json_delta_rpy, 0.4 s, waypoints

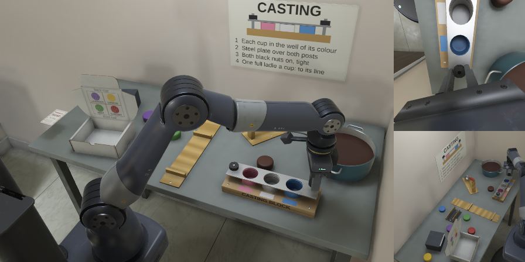R 366 -476 87, 0 0 -100, 95 30 0, 27. Base. Camera -336 -528 824, 68 39 -62, 42 -90 -10

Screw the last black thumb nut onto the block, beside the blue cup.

{"arm": {"position": {"x": -0.2, "y": 0.3, "z": -8.2}, "grip": 0.16}}
